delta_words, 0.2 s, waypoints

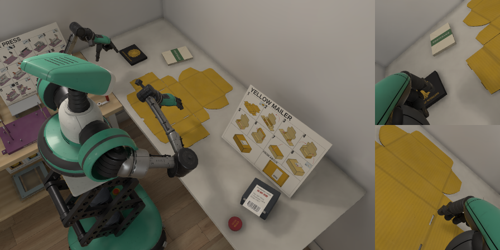R -104 1159 988, 0 100 0, 81 0 58, 96, tips 15 -12 123, 21 106 124, 4 106 125, -13 107 122, -28 104 102. L -430 1090 1312, 0 100 0, -81 0 -58, 72, tips 15 12 123, 15 -105 124, 6 -44 75, -10 -39 71, -22 -39 63. Base. Camera 2061, -1 79 61, 100 1 0

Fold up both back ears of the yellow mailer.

R right 0m500498500 L right 0 open 1t500500500i500500500m500500499r500499495l500500498
